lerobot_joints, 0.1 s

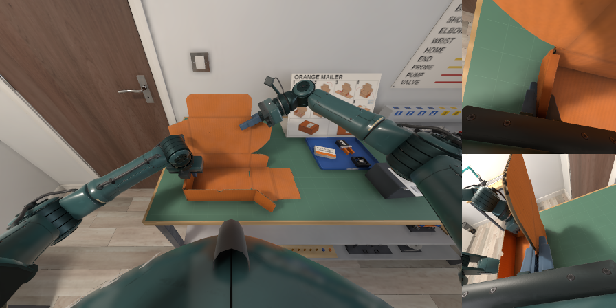R joints 76 32 -73 68 131 -68 -61, 554 -42 1050, -9 87 -49, 99 1 -16, 3. L joints 44 35 -57 108 39 -93 57, 479 152 876, 33 1 -94, 1 -100 0, 9. Torso joints 424. Base. Head 0 45. Camera 108 0 1355, 71 0 -70, 0 -100 0
{"right_j1.pos": 75.6, "right_j2.pos": 31.6, "right_j3.pos": -73.1, "right_j4.pos": 68.4, "right_j5.pos": 131.0, "right_j6.pos": -67.6, "right_j7.pos": -61.0, "right_grip.pos": 2, "left_j1.pos": 44.0, "left_j2.pos": 34.7, "left_j3.pos": -56.7, "left_j4.pos": 107.8, "left_j5.pos": 39.1, "left_j6.pos": -92.6, "left_j7.pos": 56.7, "left_grip.pos": 8, "t1.pos": 423.9, "forward.pos": 0.0, "left.pos": 0.0, "turn_left.pos": 0.0, "pan.pos": 0.1, "tilt.pos": 45.0}

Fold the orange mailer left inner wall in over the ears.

{"right_j1.pos": 74.8, "right_j2.pos": 30.5, "right_j3.pos": -73.7, "right_j4.pos": 66.6, "right_j5.pos": 131.1, "right_j6.pos": -68.7, "right_j7.pos": -61.7, "right_grip.pos": 0, "left_j1.pos": 43.1, "left_j2.pos": 33.7, "left_j3.pos": -57.8, "left_j4.pos": 105.8, "left_j5.pos": 37.4, "left_j6.pos": -90.8, "left_j7.pos": 56.7, "left_grip.pos": 0, "t1.pos": 422.5, "forward.pos": 0.0, "left.pos": 0.0, "turn_left.pos": 0.0, "pan.pos": 0.1, "tilt.pos": 44.9}
